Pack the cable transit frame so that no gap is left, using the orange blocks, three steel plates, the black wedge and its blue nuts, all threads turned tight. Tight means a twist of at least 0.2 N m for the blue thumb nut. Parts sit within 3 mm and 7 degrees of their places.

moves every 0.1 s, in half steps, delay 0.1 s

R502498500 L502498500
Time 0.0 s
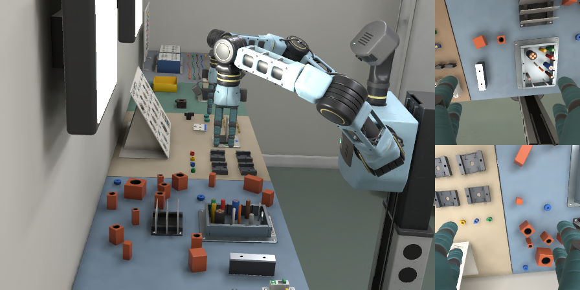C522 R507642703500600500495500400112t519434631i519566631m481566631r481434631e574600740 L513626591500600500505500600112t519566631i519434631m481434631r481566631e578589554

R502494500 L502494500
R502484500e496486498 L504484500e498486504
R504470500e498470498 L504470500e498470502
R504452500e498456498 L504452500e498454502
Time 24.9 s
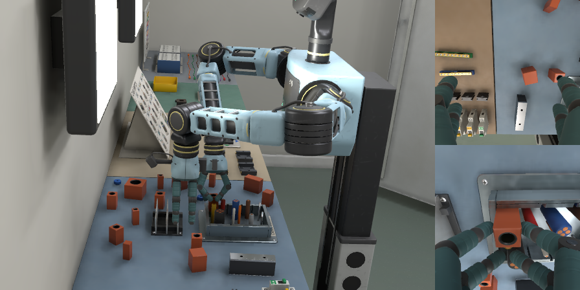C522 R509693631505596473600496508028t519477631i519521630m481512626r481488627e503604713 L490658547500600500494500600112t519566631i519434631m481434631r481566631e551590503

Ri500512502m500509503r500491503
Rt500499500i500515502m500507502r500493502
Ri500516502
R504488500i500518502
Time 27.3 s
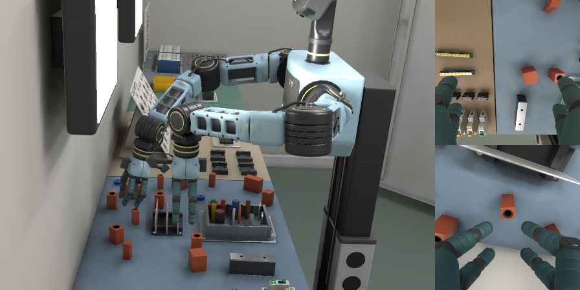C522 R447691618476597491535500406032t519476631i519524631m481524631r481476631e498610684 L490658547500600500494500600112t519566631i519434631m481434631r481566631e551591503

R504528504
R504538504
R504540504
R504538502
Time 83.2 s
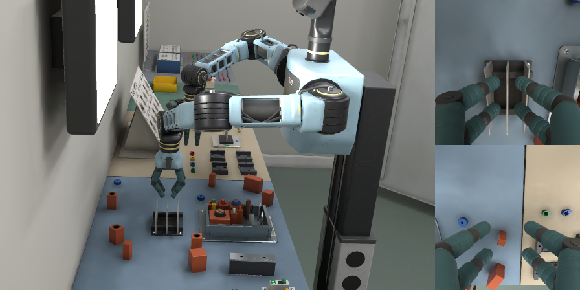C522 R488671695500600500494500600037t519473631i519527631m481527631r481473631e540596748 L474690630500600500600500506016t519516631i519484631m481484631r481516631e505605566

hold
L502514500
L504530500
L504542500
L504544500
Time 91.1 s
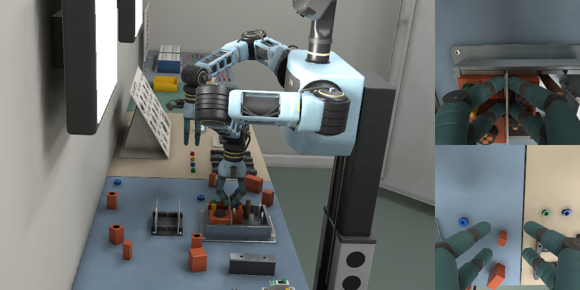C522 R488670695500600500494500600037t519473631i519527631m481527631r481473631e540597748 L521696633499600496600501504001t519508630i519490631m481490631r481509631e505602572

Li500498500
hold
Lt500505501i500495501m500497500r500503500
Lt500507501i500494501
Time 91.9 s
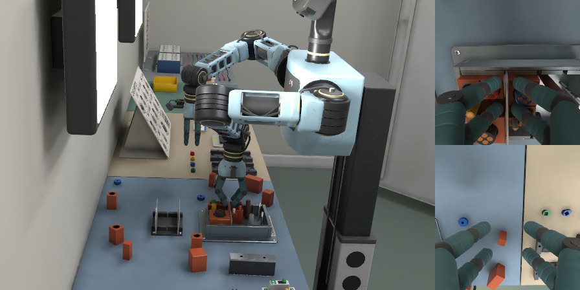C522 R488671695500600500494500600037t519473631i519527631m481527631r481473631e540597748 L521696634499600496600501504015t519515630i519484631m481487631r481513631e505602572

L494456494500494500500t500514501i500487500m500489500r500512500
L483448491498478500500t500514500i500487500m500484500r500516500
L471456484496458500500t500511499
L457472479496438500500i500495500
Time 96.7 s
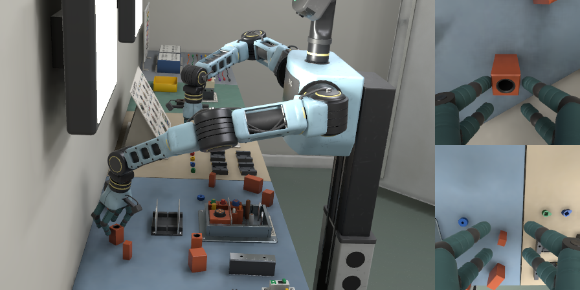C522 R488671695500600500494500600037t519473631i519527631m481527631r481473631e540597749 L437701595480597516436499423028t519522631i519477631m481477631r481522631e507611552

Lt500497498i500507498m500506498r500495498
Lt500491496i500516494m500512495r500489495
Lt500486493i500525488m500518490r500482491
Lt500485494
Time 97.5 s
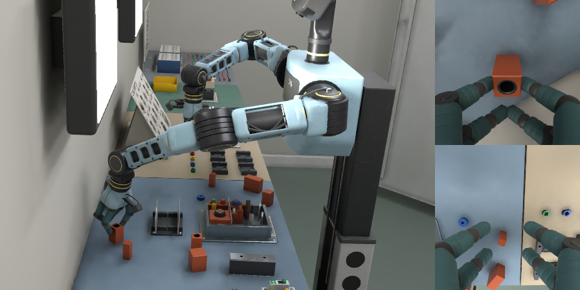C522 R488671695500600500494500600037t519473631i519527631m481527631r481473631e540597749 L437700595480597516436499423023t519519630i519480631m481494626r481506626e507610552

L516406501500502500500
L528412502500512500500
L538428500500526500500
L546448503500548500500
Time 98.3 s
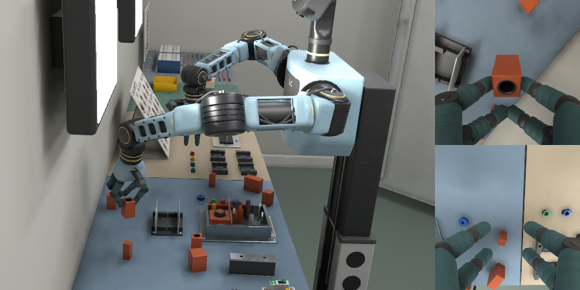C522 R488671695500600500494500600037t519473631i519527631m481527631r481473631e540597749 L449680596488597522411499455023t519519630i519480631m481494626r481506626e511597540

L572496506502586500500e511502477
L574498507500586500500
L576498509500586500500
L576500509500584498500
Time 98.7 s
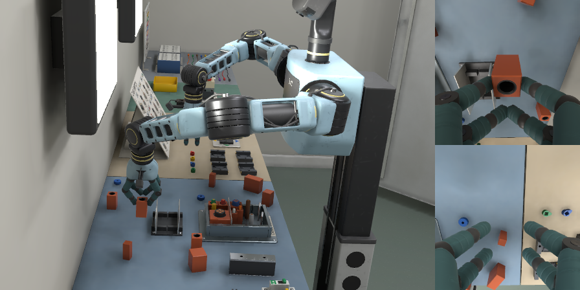C522 R488670695500600500494500600037t519473631i519527631m481527631r481473631e540597749 L461679597500597526400499503023t519519630i519480631m481494626r481506626e513598535

L576500509500584498500
R502498498 L576500509500586500500
L576498509500586500500
L576498509500586500500
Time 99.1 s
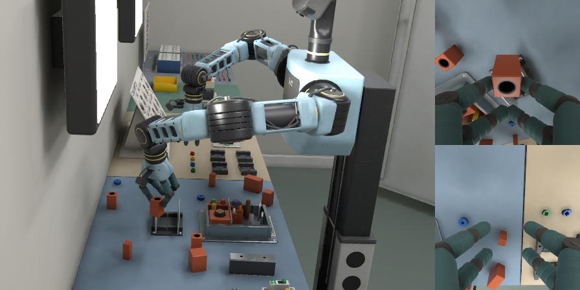C522 R488671695500600500494500600037t519473631i519527631m481527631r481473631e540597749 L473679599512597523414499551023t519519630i519480631m481494626r481506626e514598533

L576498509500584498500
L576500509500584498500
L576500509500584498500
L578500509500584500500e493490514
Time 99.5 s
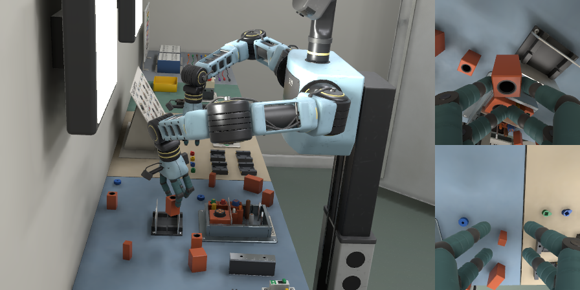C522 R488670695500600500494500600037t519473631i519527631m481527631r481473631e540597748 L488679601523597512454500589023t519519630i519480631m481494626r481506626e514599533

L578498509500584500500
L578498509500586500500
L577498511500586498500
L577498511500584498500t500484494i500527488
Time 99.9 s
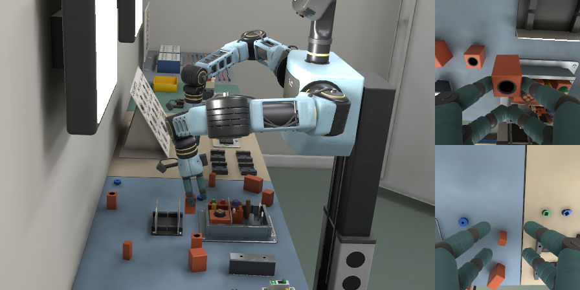C522 R488670695500600500494500600037t519473631i519527631m481527631r481473631e540597749 L499679602525597502496499600023t519519630i519480631m481494626r481506626e513597535

L578498509500584500500
L578498509500584500500
L578500509500584500500
L578500509500584498500
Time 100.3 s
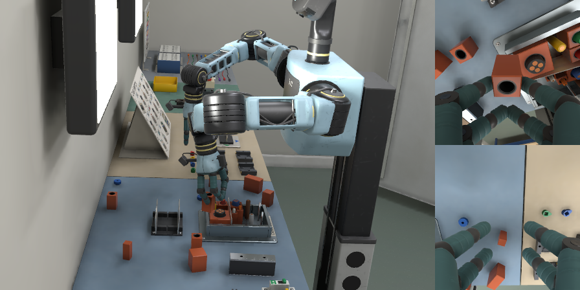C522 R488670695500600500494500600037t519473631i519527631m481527631r481473631e540597748 L511679604523597489544500590023t519519630i519480631m481494626r481506626e511597539

L578500509500584498500e485494545
L578498509500584498500e485492549
L578498509500584500500e485490553
L580498507500584500500
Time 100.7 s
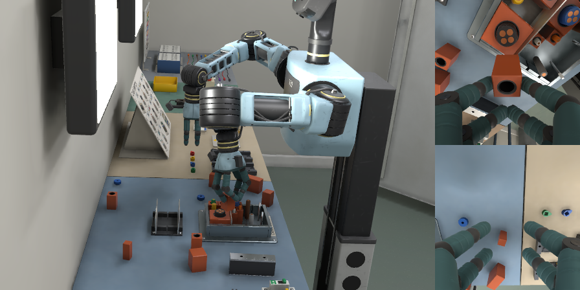C522 R488670695500600500494500600037t519473631i519527631m481527631r481473631e540597749 L524679605515597479582500558023t519519630i519480631m481494626r481506626e509596546

L578502507500582500500
L568506506500570498500
L552512503500554498500
L532510502500532498500
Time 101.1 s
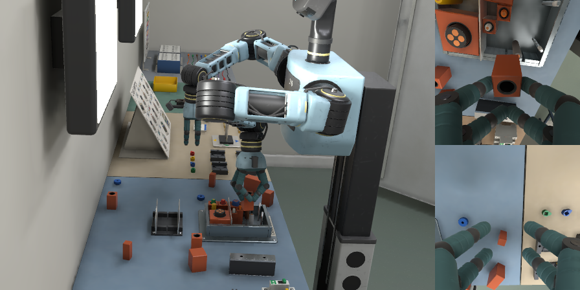C522 R488670695500600500494500600037t519473631i519527631m481527631r481473631e540597748 L536680607504597474599500516023t519519630i519480631m481494626r481506626e506595556

L516506499
hold
hold
hold
hold
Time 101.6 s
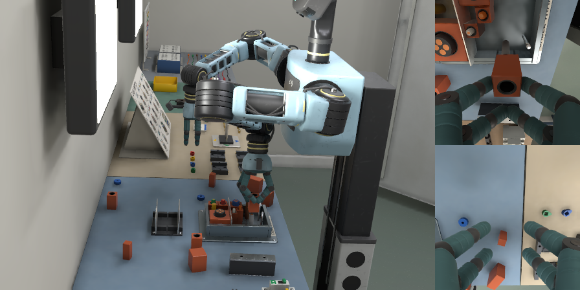C522 R488670695500600500494500600037t519473631i519527631m481527631r481473631e540597748 L539681607502596474600499506023t519519630i519480631m481494626r481506626e506596560

L500502500
L500504500502502502500
L500508502502502504500
L500508502502502504500
L500510502500502504500
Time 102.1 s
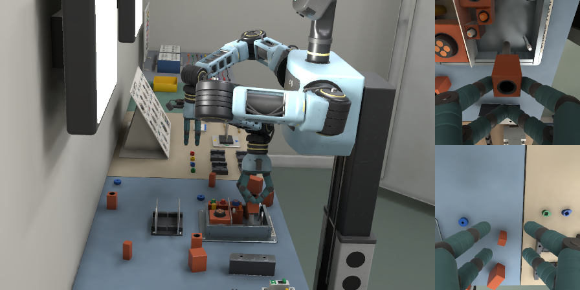C522 R488670695500600500494500600037t519473631i519527631m481527631r481473631e540597748 L538681607501597474600500505023t519519630i519480631m481494626r481506626e505596560

L500512500
L500512500
L502514498
L502514498
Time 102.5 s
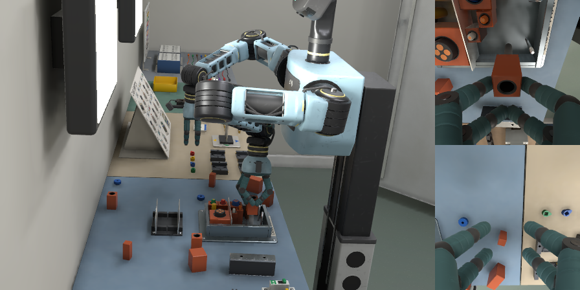C522 R488670695500600500494500600037t519473631i519527631m481527631r481473631e540597748 L538683608500597474600502504023t519519630i519480631m481494626r481506626e505597562

L502514498
L502512498
L502512498
L502512498
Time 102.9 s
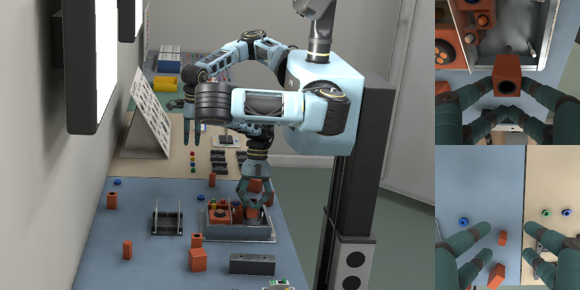C522 R488670695500600500494500600037t519473631i519527631m481527631r481473631e540597748 L538686608500597474600502505023t519519630i519480631m481494626r481506626e505599563

L502514498
L502514498
L502514498
L502514498
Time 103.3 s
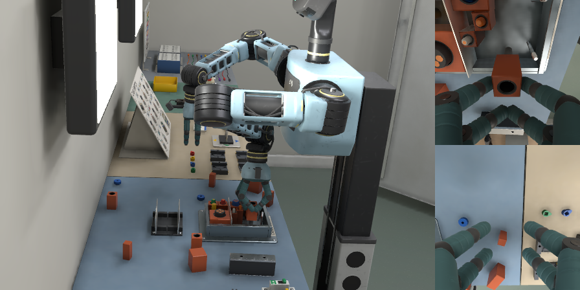C522 R488670695500600500494500600037t519473631i519527631m481527631r481473631e540597748 L538688608500597474600502504023t519519630i519480631m481494626r481506626e505600563

L502514498
L502514498
L502512498
L502512498
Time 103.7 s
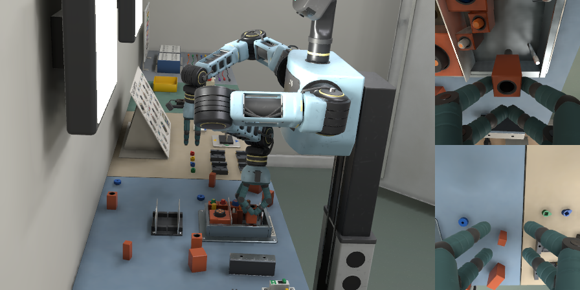C522 R488670695500600500494500600037t519473631i519527631m481527631r481473631e540597748 L538691608500597474600502505023t519519630i519480631m481494626r481506626e505601564

L502512498
L502514498
L502514498
L502514498
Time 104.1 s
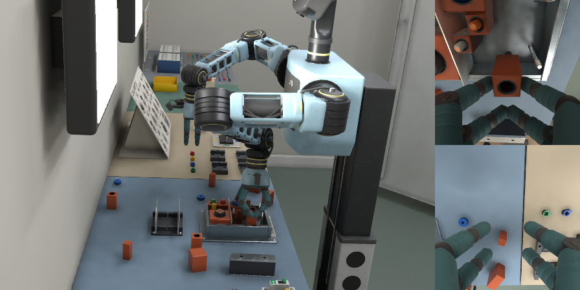C522 R488670695500600500494500600037t519473631i519527631m481527631r481473631e540597748 L538693608500597474600502505023t519519630i519480631m481494626r481506626e505603564

L502514498
L502512498
L502512498
L502514498
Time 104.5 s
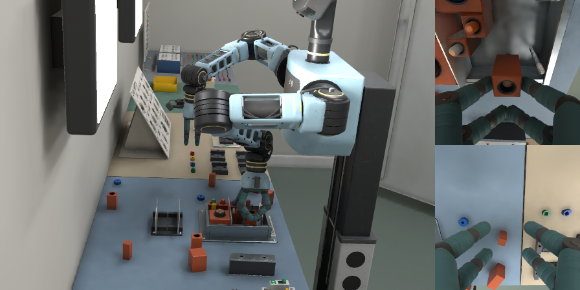C522 R488670695500600500494500600037t519473631i519527631m481527631r481473631e540597748 L538696608500597474600502504023t519519630i519480631m481494626r481506626e505604565

L502514498
L502514498
L502512498
L502512498
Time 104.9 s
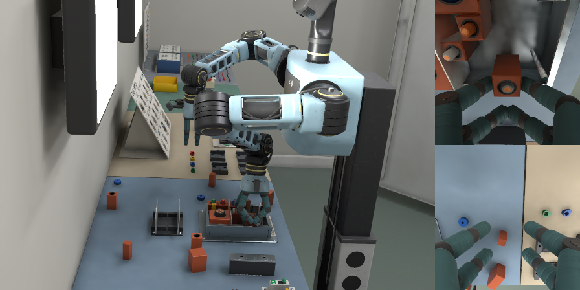C522 R488670695500600500494500600037t519473631i519527631m481527631r481473631e540597748 L538698608500597474600502504023t519519630i519480631m481494626r481506626e505606566

L502514498
L502512498
hold
hold
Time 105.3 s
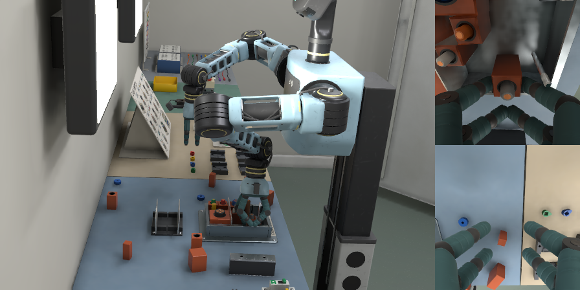C522 R488670695500600500494500600037t519473631i519527631m481527631r481473631e540597748 L538700608500597474600502505023t519519630i519480631m481494626r481506626e505607566

L502500498
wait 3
L502500498
hold
hold
Lt500485495i500528487r500491495
Li500526488m500508496r500492496
Lt500493498i500513495m500503498r500497498
L502502498t500501500i500499500m500498500r500502500
Lt500502500i500497500m500496500r500504500
L502504498t500504500i500496500m500494500r500506500
Lt500504500i500496500
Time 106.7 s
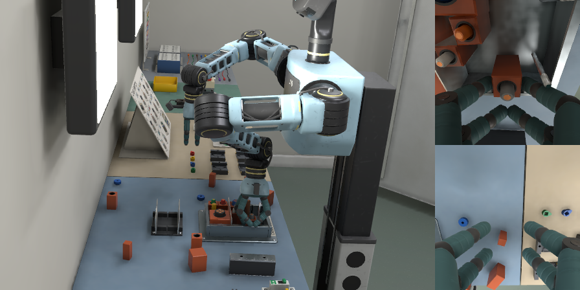C522 R488670695500600500494500600037t519473631i519527631m481527631r481473631e540597748 L538700608500597474600502505027t518521631i519478631m481493626r481508626e505607566

hold
Lt500501500i500499500m500491503r500509503
Lm500489504r500510504
Lt500502500i500499500m500487504r500512504
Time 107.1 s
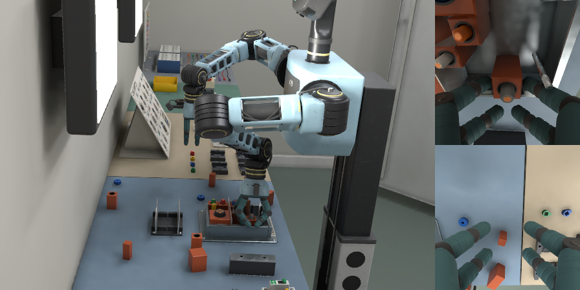C522 R488670695500600500494500600037t519473631i519527631m481527631r481473631e540597748 L538701608500597474600502505034t518524631i519474631m481487627r481513627e505607566

Lr500509503
hold
Lm500497501
R502498506 L502484498r500502500
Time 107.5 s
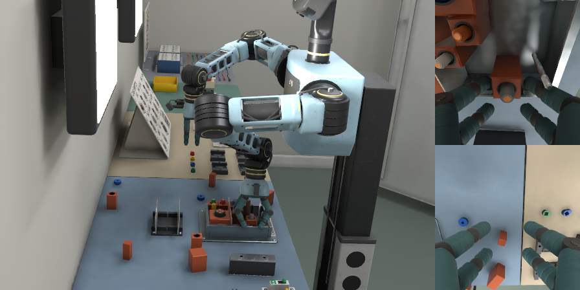C522 R488670695500600500494500600037t519473631i519527631m481527631r481473631e540597748 L538701608500597474600502504036t518526631i519474631m481475631r481525631e505607566

R501498520 L502464498
R500498530 L500442502
R502498534 L498430506i500502500m500501500r500499500
R502500528 L495438512500488500500t500496500i500505500m500505500r500495500
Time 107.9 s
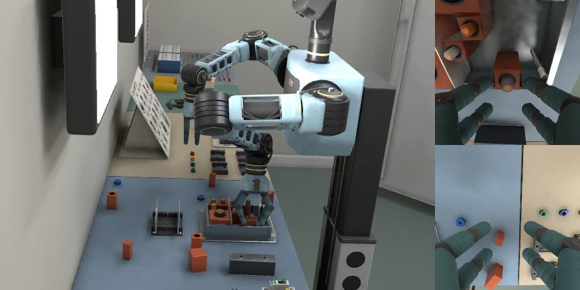C522 R488670698500600500494500600037t519473631i519527631m481527631r481473631e542598749 L538696608499597474600502504037t518526631i519474631m481474631r481526631e505604565

L493454514498468500500
L491474517498446500500t500496500i500505500m500505500r500495500
L489484519498430498500t500496500i500505500m500505500r500495500
L489492521498420498500t500496500i500505500m500505500r500495500
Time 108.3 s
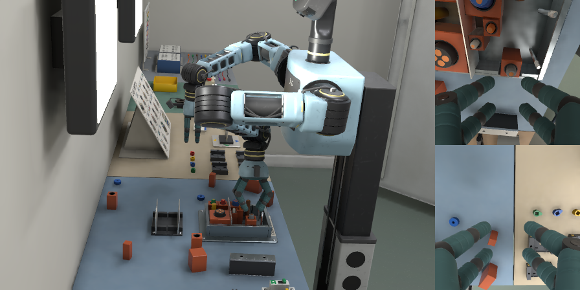C522 R488671702500600500494500600037t519473631i519527631m481527631r481473631e544599750 L536687610503597474598502519028t518523631i519478631m481478631r481522631e505601563

L487496523496416498500t500496500i500505500m500505500r500495500
L486500527496414498500t500496500i500505500m500505500r500495500
L484500529498414498500t500496500i500505500m500505500r500495500
R502498498 L484500529498416498500t500496500i500505500m500505500r500495500
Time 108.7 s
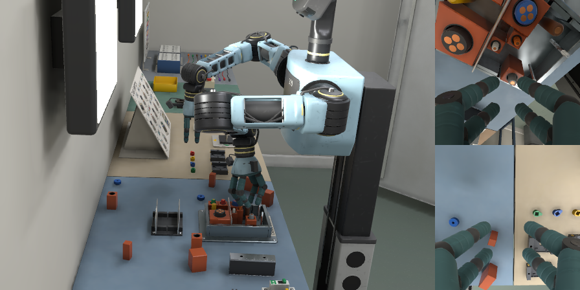C522 R488671701500600500494500600037t519473631i519527631m481527631r481473631e544599750 L534686615516596477578501562018t518518631i519484631m481483631r481517631e505603560

L484502527500416498500t500496500i500505500m500505500r500495500
L484502527500416498500t500496500i500505500m500505500r500495500
L486502527500414498500t500496500i500505500m500505500r500495500
L484502529500414498500t500496500i500505500m500505500r500495500
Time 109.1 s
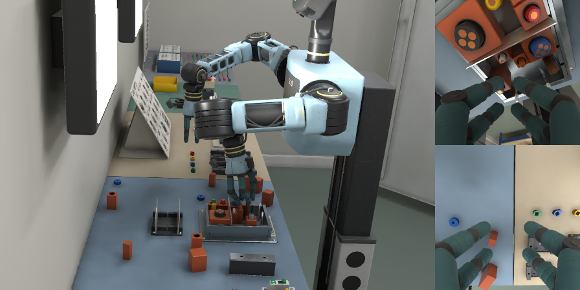C522 R488671701500600500494500600037t519473631i519527631m481527631r481473631e544599750 L531687621528595489533501594007t518513631i519490631m481490631r481511631e506607556

L486502529500416496500t500496500i500505500m500505500r500495500e505508478
L486502527500416496500t500496500i500504500m500504500r500496500e505506480
L486502527502416496500t500496501
L486502527502414498500t500496500
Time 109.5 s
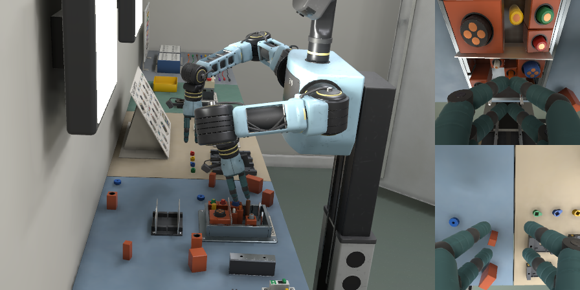C522 R488671701500600500494500600037t519473631i519527631m481527631r481473631e544598750 L529687626532595502490501600000t518509631i519494631m481493632r481507631e507608553

L486500527502414498500t500498499i500505498m500505498r500495498
L486500527502414498500t500496498i500507497m500508497r500492497
L488500527504416498500
L488502527504416498500
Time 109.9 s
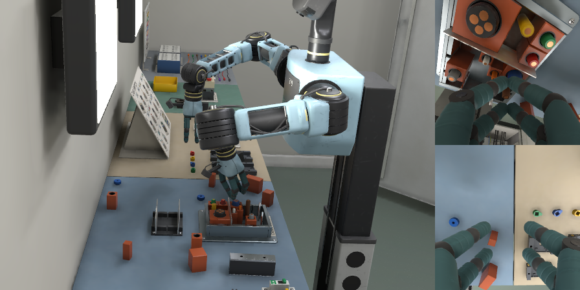C522 R488671701500600500494500600037t519473631i519527631m481527631r481473631e544598750 L526687631528594518444501583000t518507631i519494632m481494632r481506632e508609549

L488502527504416498500
L488502529504414498500
L488500529504414498500
L490500529504416500500t500497499m500507497r500493497e499516510
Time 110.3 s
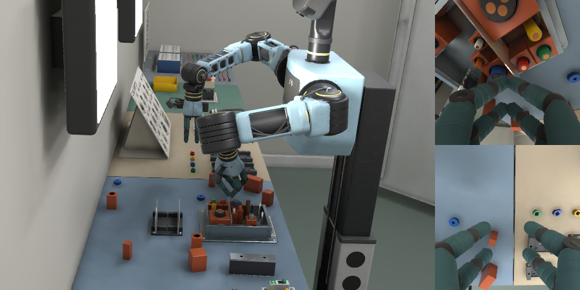C522 R488671701500600500494500600037t519473631i519527631m481527631r481473631e544598750 L523688636517594531411500546000t518507631i519495632m481494632r481506632e509611547

L490500527504418500500m500506497r500494497e499520512
L493500522504434500500t500498499
L497500514
R502498498 Li500505497
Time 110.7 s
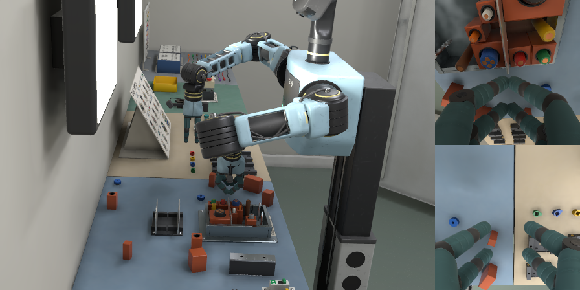C522 R488671702500600500494500600037t519473631i519527631m481527631r481473631e544599750 L521688641501593537400500502000t518507631i519495632m481494632r481506632e509614549

hold
L502498498500498500500
Lm500505497r500495497
hold
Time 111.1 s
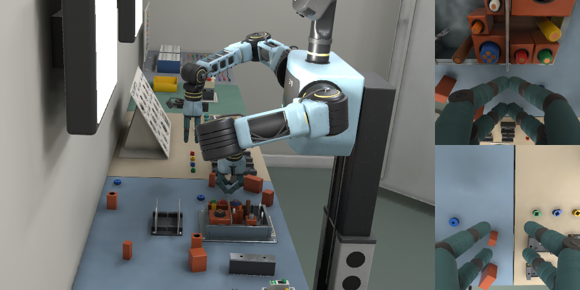C522 R488671702500600500494500600037t519473631i519527631m481527631r481473631e544599750 L520688642498593537400500494000t518508631i519495631m481494632r481506631e509615549

L502500498
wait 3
L502500496t500498499
Li500504498m500504498r500496498
hold
L502500498
hold
hold
L502500498
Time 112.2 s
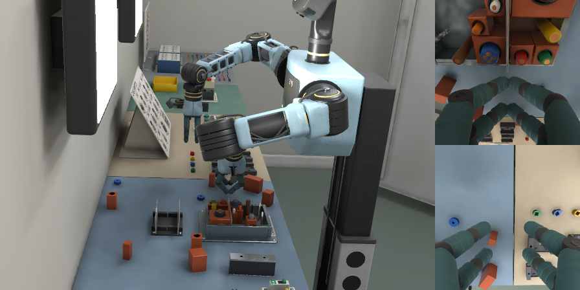C522 R488671702500600500494500600037t519473631i519527631m481527631r481473631e544599750 L520688642498593537400500494000t518508631i519495631m481494631r481506631e509615549

L502504498t500499499
L502508498
L502512498m500504498
L504512498t500498499
L504512498
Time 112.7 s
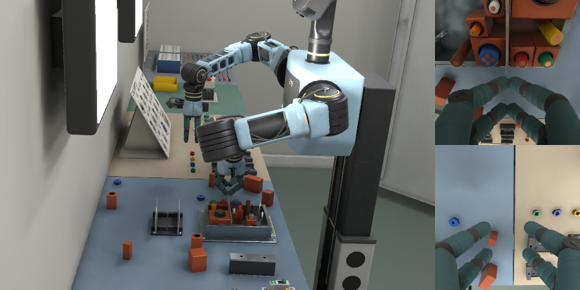C522 R488671702500600500494500600037t519473631i519527631m481527631r481473631e544599750 L520690642498593537400500494000t518508630i519495631m481494631r481506631e509616549

L504512498
L502512498r500497498
L502512498
L502514498
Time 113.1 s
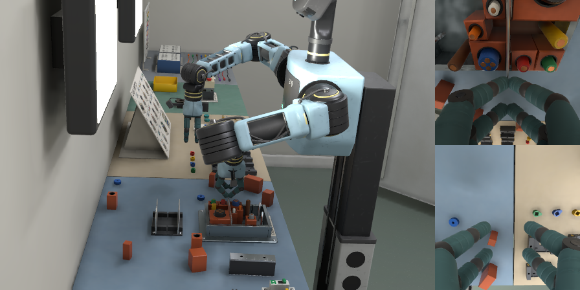C522 R488671702500600500494500600037t519473631i519527631m481527631r481473631e544599750 L521692642498593537400500494000t518508630i519495631m481494631r481507630e509617550

L502514498m500503498
L502512498
L502512498
L502512498
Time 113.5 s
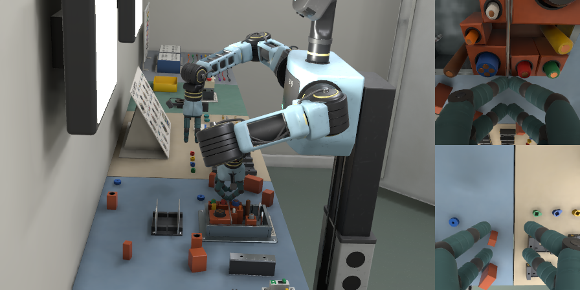C522 R488671702500600500494500600037t519473631i519527631m481527631r481473631e544599750 L521694642498593537400501494000t518508630i519495631m481494630r481507630e510619550

L502512498
hold
hold
L502504496t500494497i500510495m500510495r500490495
